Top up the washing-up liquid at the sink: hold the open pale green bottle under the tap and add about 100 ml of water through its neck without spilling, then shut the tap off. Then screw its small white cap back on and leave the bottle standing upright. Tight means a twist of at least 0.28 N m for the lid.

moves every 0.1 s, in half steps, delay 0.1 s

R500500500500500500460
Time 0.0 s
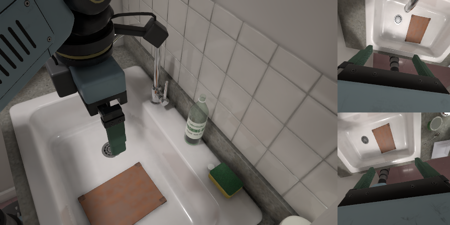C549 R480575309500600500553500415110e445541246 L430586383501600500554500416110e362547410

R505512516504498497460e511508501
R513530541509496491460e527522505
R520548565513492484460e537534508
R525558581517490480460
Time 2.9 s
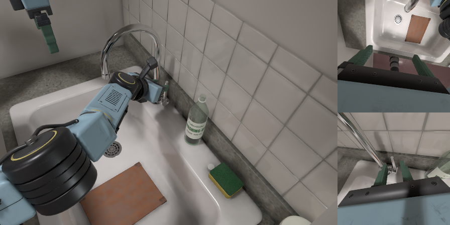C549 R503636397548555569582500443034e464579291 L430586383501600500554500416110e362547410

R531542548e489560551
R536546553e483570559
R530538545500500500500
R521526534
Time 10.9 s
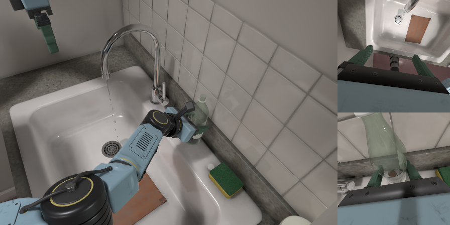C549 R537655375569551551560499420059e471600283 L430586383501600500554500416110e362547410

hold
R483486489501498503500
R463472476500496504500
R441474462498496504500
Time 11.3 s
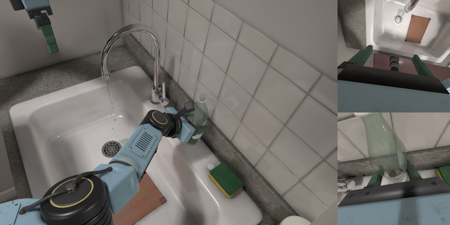C549 R535655374568552552561500420059e471599281 L430586383501600500554500416110e362547410

R420490454498494504500
R412500453497492505500e507474436
R409504459495492504500
R401510473493490505500
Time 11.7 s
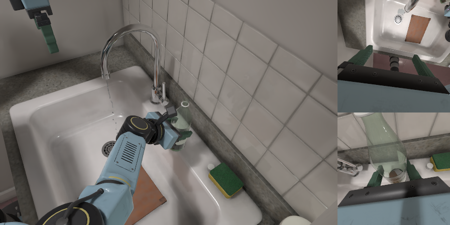C549 R519652365564555554564501423059e474593267 L430586383501600500554500416110e362548410

R397516486493488505500
R398522496494488508500
R398524500494488508500
R396524504492488507500
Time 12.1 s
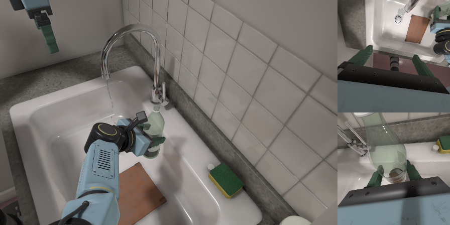C549 R497655361557560556570500429059e474591262 L430586383501600500554500416110e362548410

R396524504492486507500
R399524503492486507500e498500526
R398524505494488508500e496500538
R400522518492486507500
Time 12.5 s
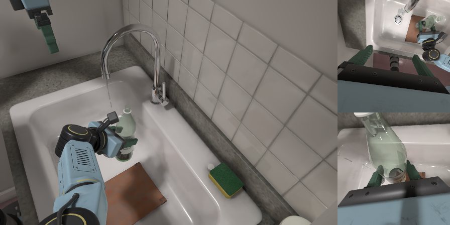C549 R475660361548566558577500436059e473592267 L430586383501600500554500416110e362548410

R410522534492484507500
R428520555489484508500
R450514569490486506500
R467508559493490505500
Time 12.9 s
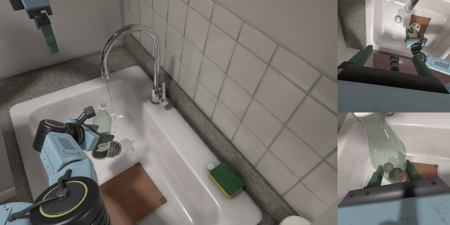C549 R457665367539572558583500444059e471593280 L430586383501600500554500416110e362547410

R479504541495492504500
R492500520
hold
hold
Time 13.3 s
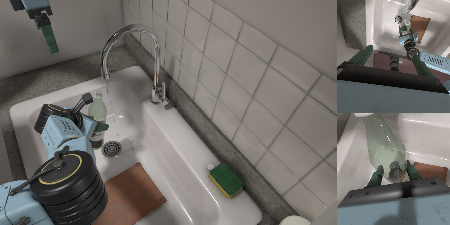C549 R450667378532576557587501450059e468593289 L430586383501600500554500416110e362547410

hold
hold
hold
hold
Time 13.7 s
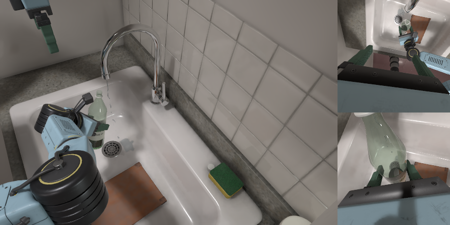C549 R450667378532576557587501450059e468593289 L430586383501600500554500416110e362547410

hold
hold
hold
R502500505
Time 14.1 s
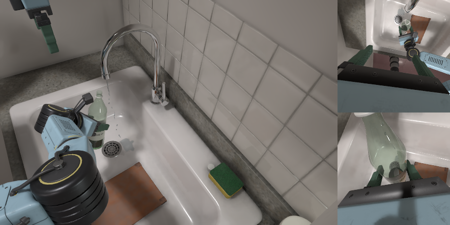C549 R450667378532576557587501450059e468593289 L430586383501600500554500416110e362547410

R519498537
R532496564501500498500
R524496549
hold
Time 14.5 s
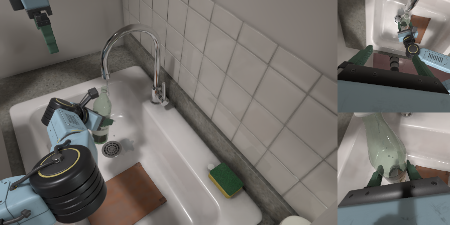C549 R454666386533576557587500450059e466594293 L430586383501600500554500416110e362547410

R500498500
hold
hold
hold
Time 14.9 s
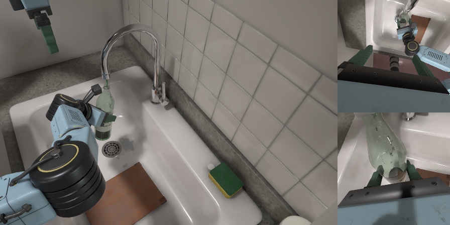C549 R455666388533575557587500450059e466594295 L430586383501600500554500416110e362547410

hold
hold
hold
hold
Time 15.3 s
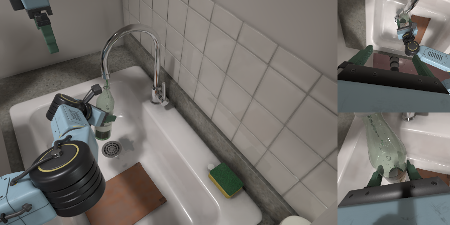C549 R455666388533575557587500450059e466594295 L430586383501600500554500416110e362547410

hold
hold
hold
hold
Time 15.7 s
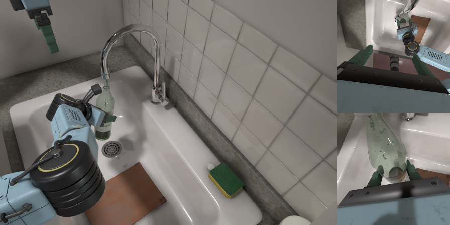C549 R455666388533575557587500450059e466594295 L430586383501600500554500416110e362547410

hold
hold
hold
hold
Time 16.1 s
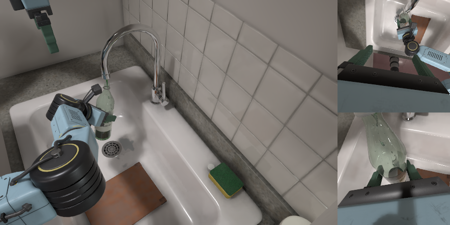C549 R455666388533575557587500450059e466594295 L430586383501600500554500416110e362547410

hold
hold
hold
hold
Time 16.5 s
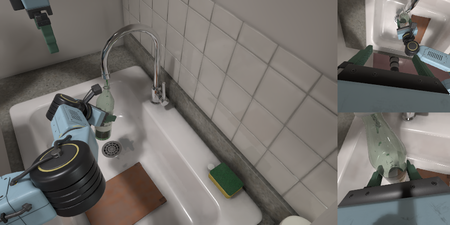C549 R455666388533575557587500450059e466594295 L430586383501600500554500416110e362547410

hold
hold
R500498500
hold
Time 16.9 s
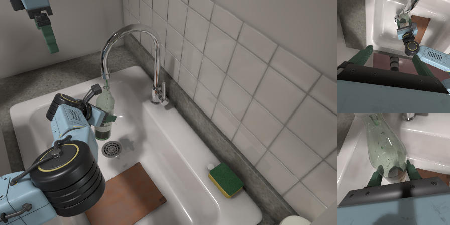C549 R455666388533575557587500450059e466594295 L430586383501600500554500416110e362547410

hold
hold
hold
hold
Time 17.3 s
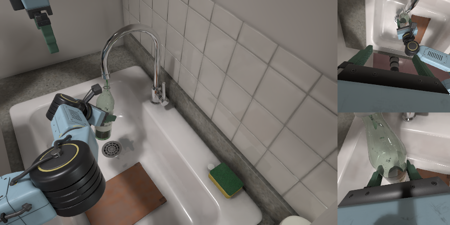C549 R455666388533575557587500450059e466594295 L430586383501600500554500416110e362547410

hold
hold
hold
hold
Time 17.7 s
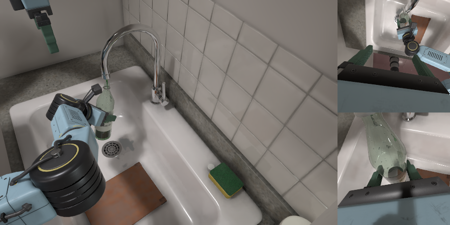C549 R455666388533575557587500450059e466594295 L430586383501600500554500416110e362547410

hold
hold
hold
hold
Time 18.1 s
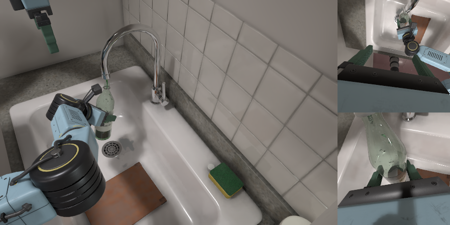C549 R455666388533575557587500450059e466594295 L430586383501600500554500416110e362547410

hold
hold
hold
hold
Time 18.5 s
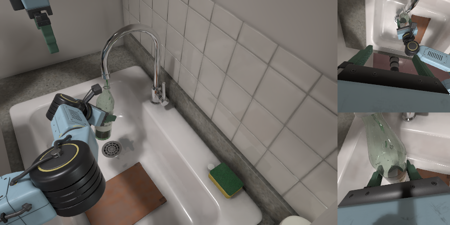C549 R455666388533575557587500450059e466594295 L430586383501600500554500416110e362547410

hold
hold
hold
hold
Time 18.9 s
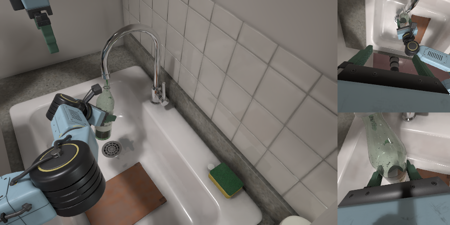C549 R455666388533575557587500450059e466594295 L430586383501600500554500416110e362547410

hold
hold
hold
hold
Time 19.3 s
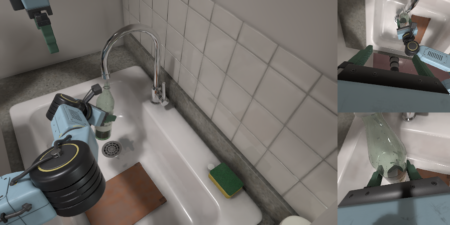C549 R455666388533575557587500450059e466594295 L430586383501600500554500416110e362547410

hold
hold
hold
hold
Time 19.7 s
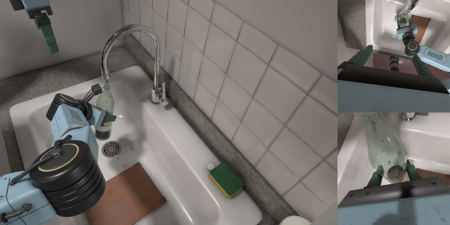C549 R455666388533575557587500450059e466594295 L430586383501600500554500416110e362547410

hold
hold
hold
hold
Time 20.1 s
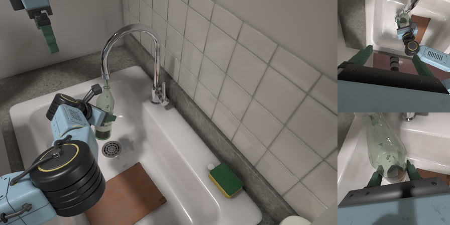C549 R455666388533575557587500450059e466594295 L430586383501600500554500416110e362547410

hold
hold
hold
hold
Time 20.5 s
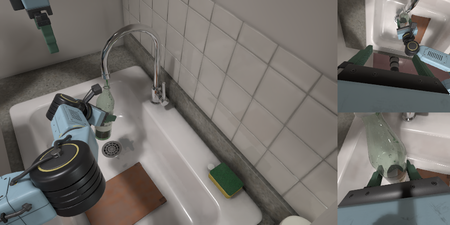C549 R455666388533575557587500450059e466594295 L430586383501600500554500416110e362547410

hold
hold
hold
hold
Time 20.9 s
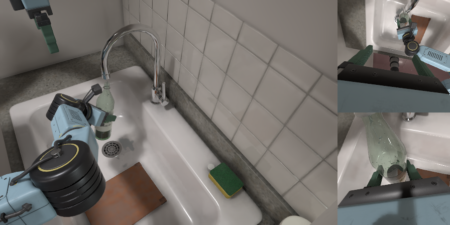C549 R455666388533575557587500450059e466594295 L430586383501600500554500416110e362547410

hold
hold
hold
hold
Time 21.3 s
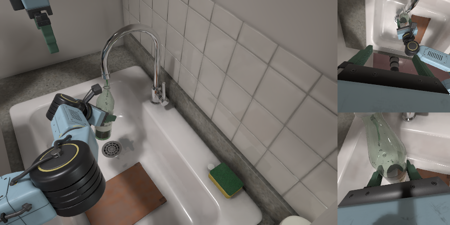C549 R455666388533575557587500450059e466594295 L430586383501600500554500416110e362547410

hold
hold
hold
hold
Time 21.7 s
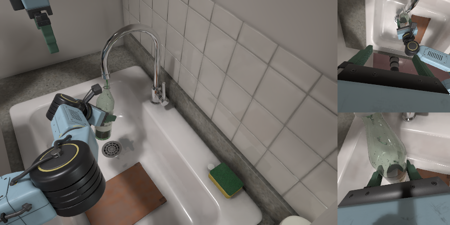C549 R455666388533575557587500450059e466594295 L430586383501600500554500416110e362547410

hold
hold
hold
hold
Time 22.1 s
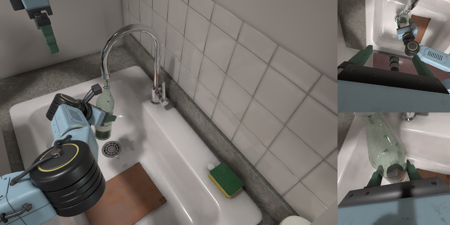C549 R455666388533575557587500450059e466594295 L430586383501600500554500416110e362547410

hold
hold
hold
hold
